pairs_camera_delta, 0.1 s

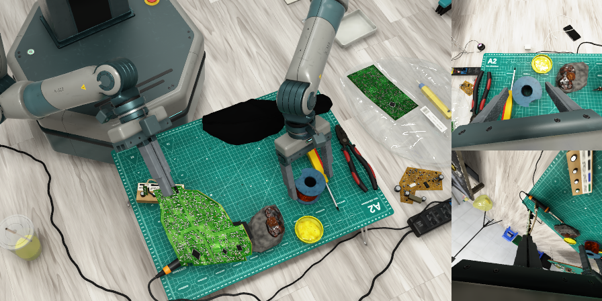R -121 82 1189, 40 90 17, 61 -40 69, 2. L 208 79 1382, 22 74 63, -83 48 -28, 100. Base. Camera 1584, 2 -48 -88

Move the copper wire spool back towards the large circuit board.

R: position x=+9 y=-43 z=+49 rotation rx=-11.3 ry=-9.3 rz=+0.8 grip=-2 | L: position x=-3 y=-8 z=-5 rotation rx=+0.0 ry=+0.0 rz=+0.0 | base forward=+0 left=+0 turn_left=+0.0
